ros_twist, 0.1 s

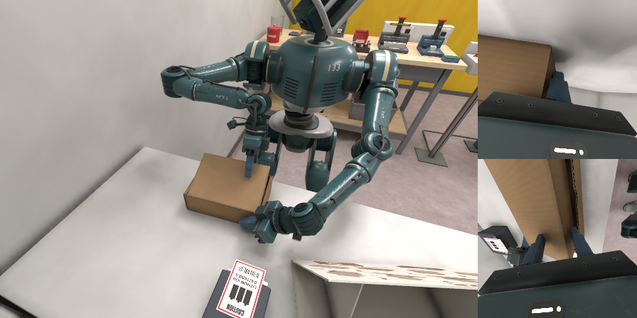R 419 -139 118, 36 0 -93, -93 3 -36, 50. L 560 -122 35, -16 -76 -63, 98 -21 0, 0. Base. Camera 935 -34 628, -72 -20 -66, -27 96 0

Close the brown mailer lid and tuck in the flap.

right_twist: {linear: {x: 0.000, y: -0.001, z: 0.011}, angular: {x: 0.04, y: 0.52, z: -0.04}}
right_gripper: {position: 0.049}
left_twist: {linear: {x: 0.000, y: 0.000, z: 0.000}, angular: {x: 0.00, y: 0.00, z: 0.00}}
left_gripper: {position: 0.000}
cmd_vel: {linear: {x: 0.000, y: 0.000}, angular: {z: 0.00}}
